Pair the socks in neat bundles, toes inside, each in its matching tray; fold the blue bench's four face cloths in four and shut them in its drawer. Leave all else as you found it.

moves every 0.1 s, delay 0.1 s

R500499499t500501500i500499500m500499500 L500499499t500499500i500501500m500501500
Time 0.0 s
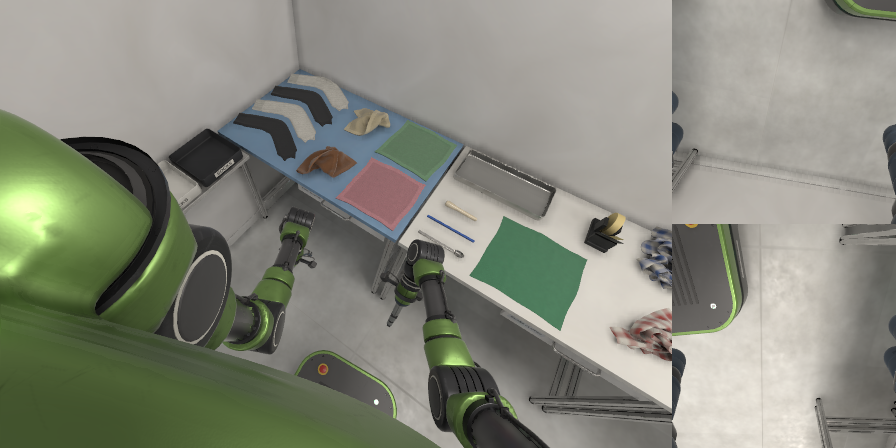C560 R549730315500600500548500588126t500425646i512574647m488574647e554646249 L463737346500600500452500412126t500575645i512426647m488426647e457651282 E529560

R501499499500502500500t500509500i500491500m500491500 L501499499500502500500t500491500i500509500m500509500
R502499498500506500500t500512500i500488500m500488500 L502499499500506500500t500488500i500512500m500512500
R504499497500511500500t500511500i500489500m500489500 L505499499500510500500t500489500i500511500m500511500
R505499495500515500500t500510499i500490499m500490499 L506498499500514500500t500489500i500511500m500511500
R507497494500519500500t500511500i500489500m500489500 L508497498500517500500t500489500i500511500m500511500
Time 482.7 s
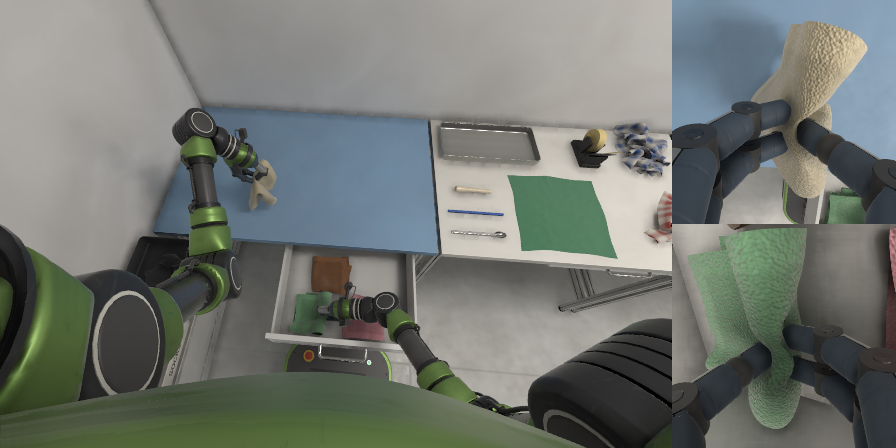C563 R491741294450587505586550492004t500486645i512507645m488507645e561649226 L436677383501599516600500490001t500515644i512496646m488497645e435641294 E506563

R507504498
R504502499
hold
hold
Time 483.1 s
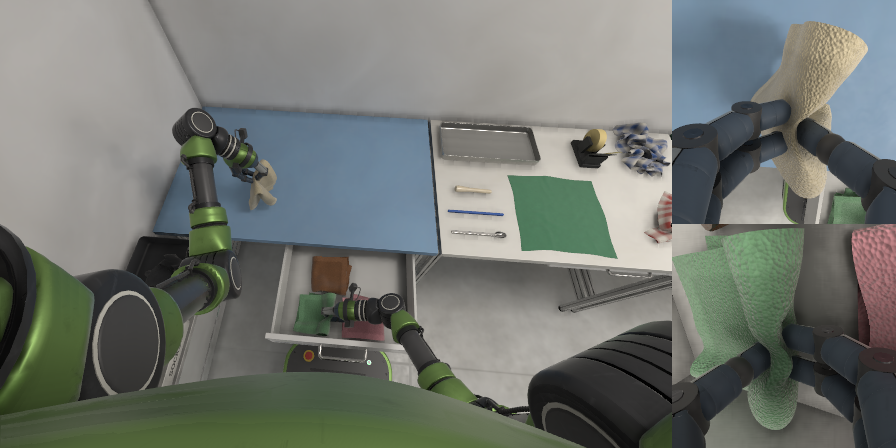C563 R494743294450587505586550492004t500486645i512507645m488507645e560649226 L436677383501599516600500490001t500515644i512496646m488497645e435641294 E506563

hold
hold
R492487500500500498500
R485475501500500497500
R478465501500500495500
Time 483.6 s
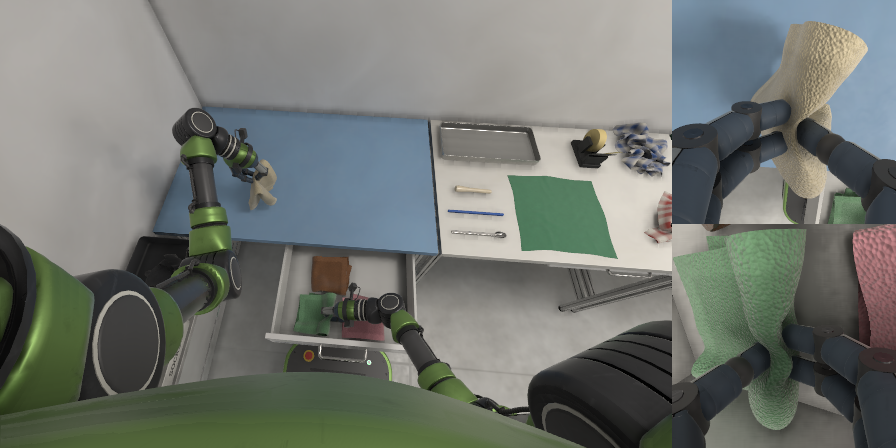C563 R493741294452587505587549492004t500486645i512507645m488507645e560649226 L436677383501599516600500490001t500515644i512496646m488497645e435641294 E506563

R476462501500500495500
R474461502500500493500
R473461502500500492500
R472461502501500491500
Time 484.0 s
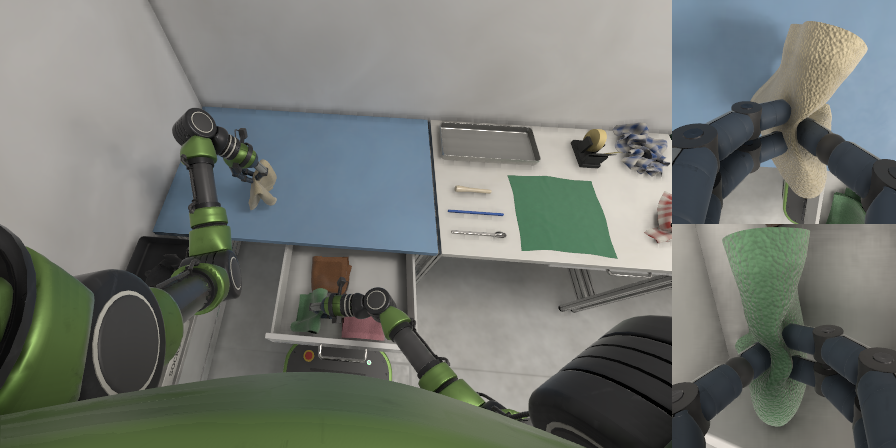C563 R486730295458591505590542492004t500486645i512507645m488507645e564648224 L436677383501599516600500490001t500515644i512496646m488497645e435641294 E506563

R471460502501500491500
R471460501501501491500
R472462501501501491500
R480473501
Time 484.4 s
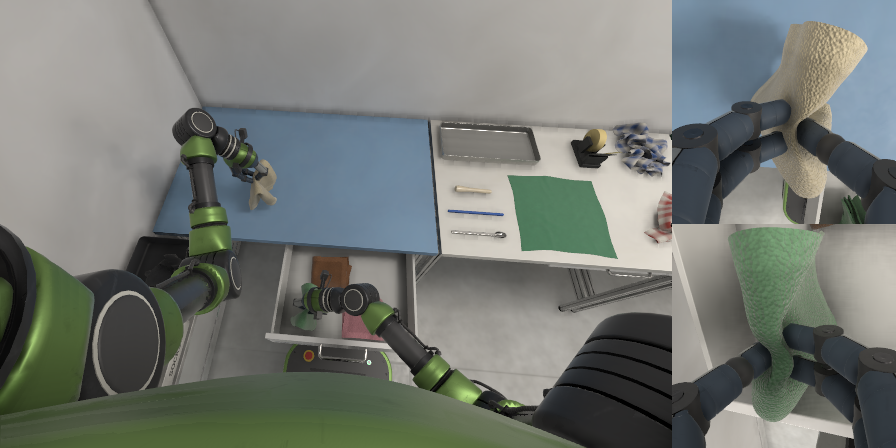C563 R477717295468595506594532492004t500486645i512508645m488507645e566649227 L436677383501599516600500490001t500515644i512496646m488497645e435641294 E506563

R489484500
R497494499500500499500
R499498499
hold
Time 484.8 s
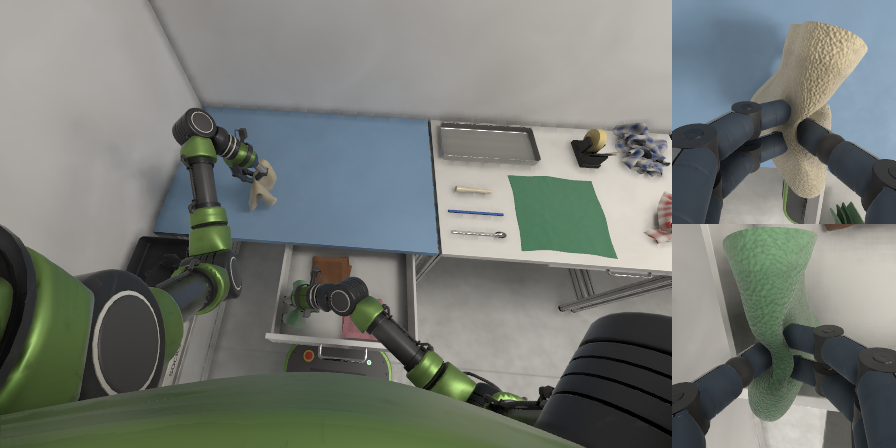C563 R473712296472596506596528491004t500486645i512508645m488507645e566649230 L436677383501599516600500490001t500515644i512496646m488497645e436641294 E506563

hold
hold
hold
hold
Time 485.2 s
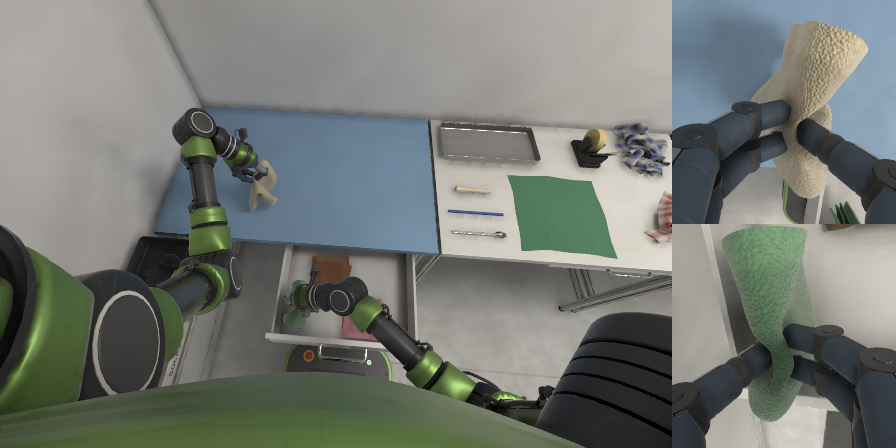C563 R473712296472596506596528492004t500486645i512508645m488507645e565649231 L436677383501599516600500490001t500515644i512496646m488497645e435641294 E506563

hold
hold
hold
hold
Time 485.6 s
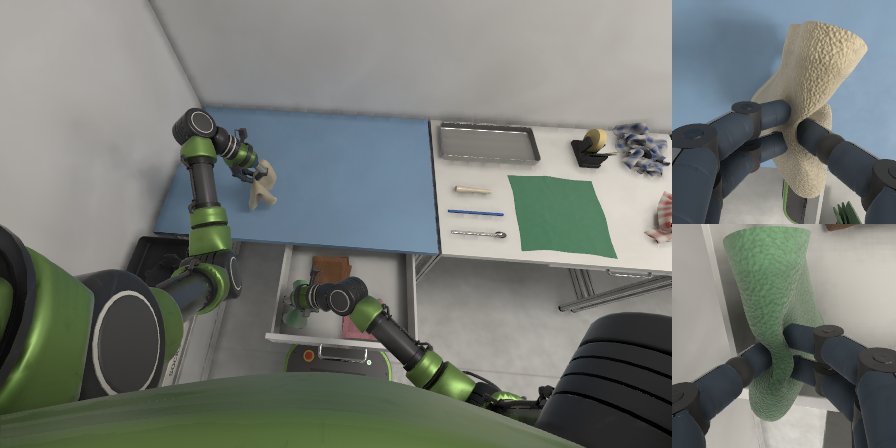C563 R473712296472596506596528492004t500486645i512508645m488507645e565649231 L436677383501599516600500490001t500515644i512496646m488497645e435641294 E506563

hold
hold
hold
hold
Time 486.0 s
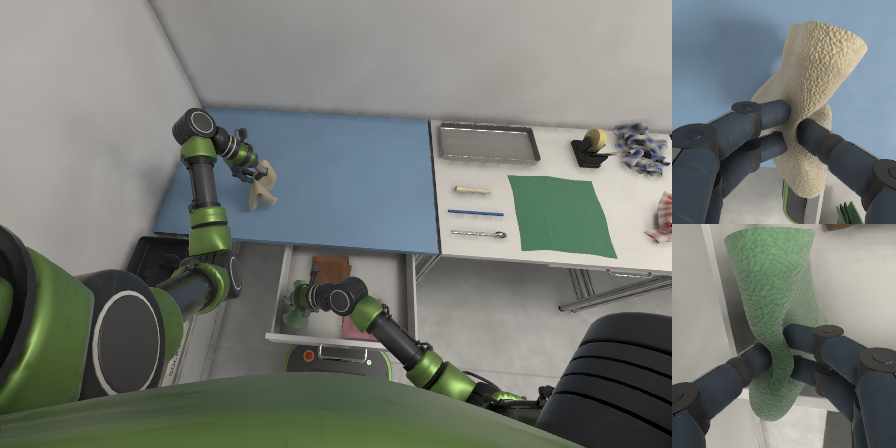C563 R473712296472596506596528492004t500486645i512508645m488507645e565649231 L436677383501599516600500490001t500515644i512496646m488497645e435641294 E506563

hold
hold
hold
hold
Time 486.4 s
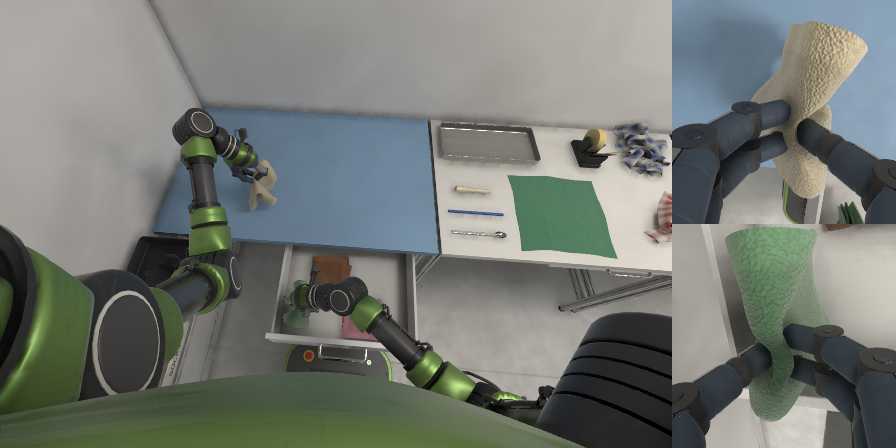C563 R473712296472596506596528492004t500486645i512508645m488507645e565649231 L436677383501599516600500490001t500515644i512496646m488497645e435641294 E506563

hold
hold
hold
hold
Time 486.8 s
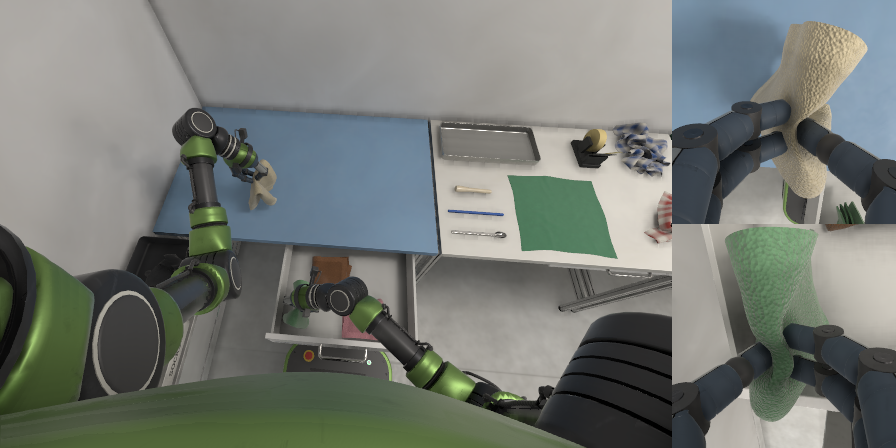C563 R473712296472596506596528492004t500486645i512508645m488507645e565649231 L436677383501599516600500490001t500515644i512496646m488497645e435641294 E506563

hold
hold
hold
R499485499501500500500 L487499510
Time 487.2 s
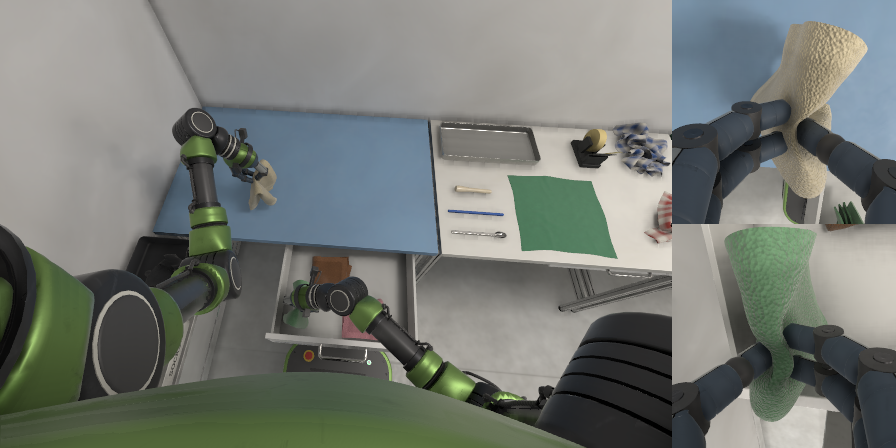C563 R473712296472596506596528492004t500486645i512508645m488507645e565649231 L436677383501599516600500490001t500515644i512496646m488497645e435641294 E506563

R497470499502500501500 L474498520
R494461499503499502500 L464498527
R489460500503499503500 L463498527501500500500
R480463500503499504500 L466498524
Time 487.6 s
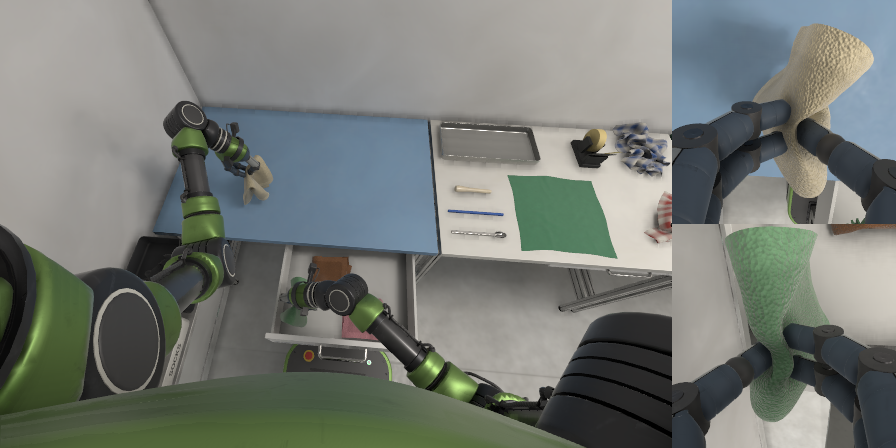C563 R471703296471595508595529492004t500486645i512508645m488507645e566649230 L428677390501599516600500490001t500515644i512496646m488497645e432638299 E506563

R470466502502500505500 L469498522
R460471502501500506500 L473498518501500500500
R452478503500500506500 L476499516
R448488504500499506500 L480499513
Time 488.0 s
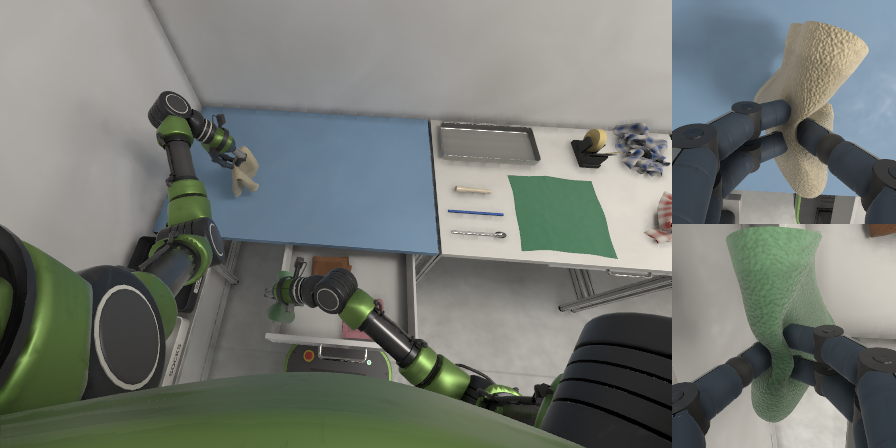C563 R461693297466594510594534493004t500486645i512508645m488507645e564650234 L418676397502599516599500490001t500515644i512496646m488497645e427631307 E506563

R448497504500499506500 L484499510501499500500
R454505503499499506500 L490498506
R463511502499500506500
R477517501499500505500
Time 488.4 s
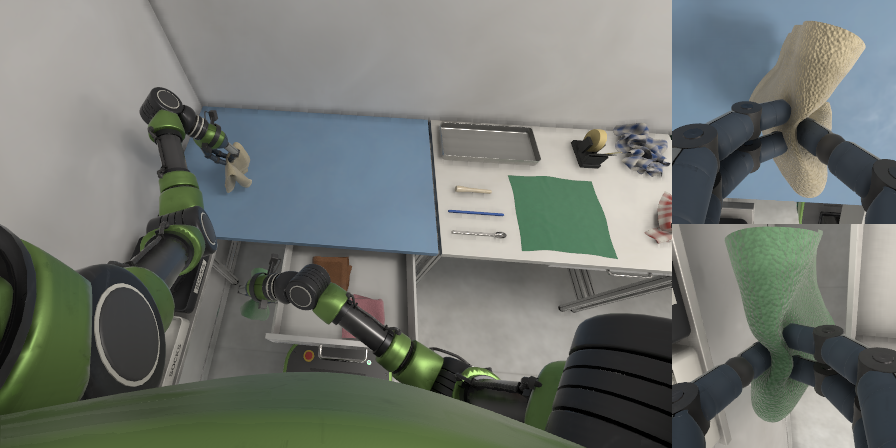C563 R445692298461591509591540494004t500486645i512507645m488507645e555651241 L413677400502599517600500491001t500515644i512496646m488497645e424627311 E506563

R489523500498500504500
R498532500498500504500
R502537500498500504500
R503529499498500503500
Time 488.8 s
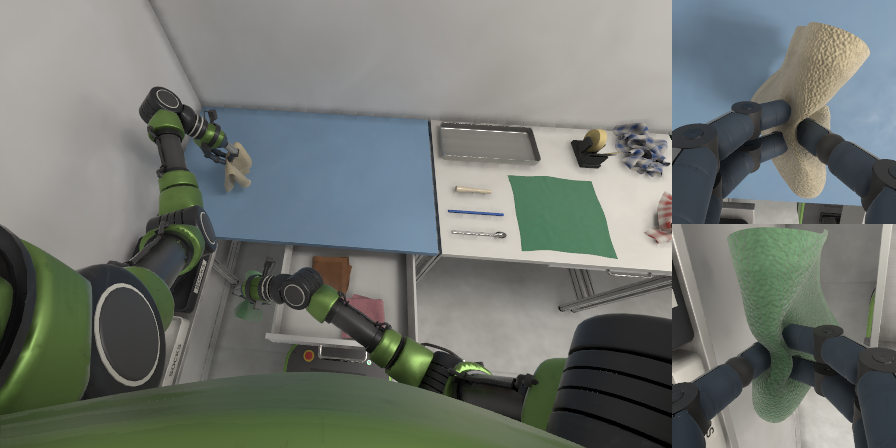C563 R440700299457590507590544493004t500486645i512507645m488507645e551651244 L412676401502598517600500491001t500515644i512496646m488497645e423627311 E506563

R503516499
hold
R501501499
hold
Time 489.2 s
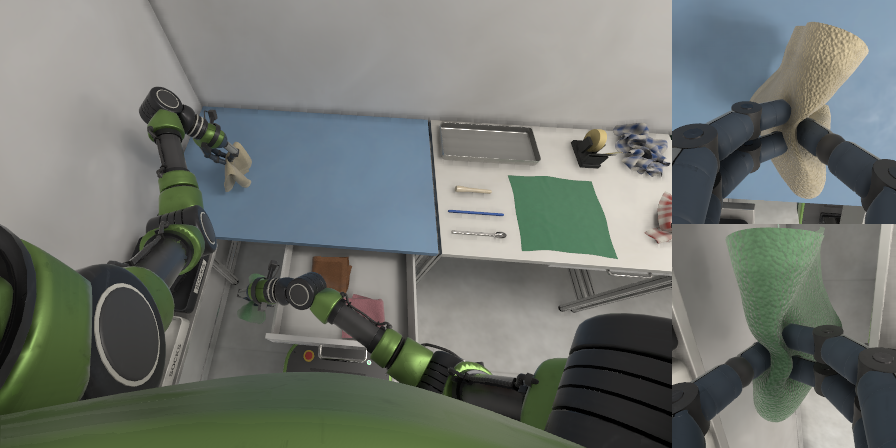C563 R441706299455589506589545492004t500486645i512507645m488507645e551651244 L412676401502598517600500491001t500515644i512496646m488497645e423627311 E506563

hold
hold
hold
hold
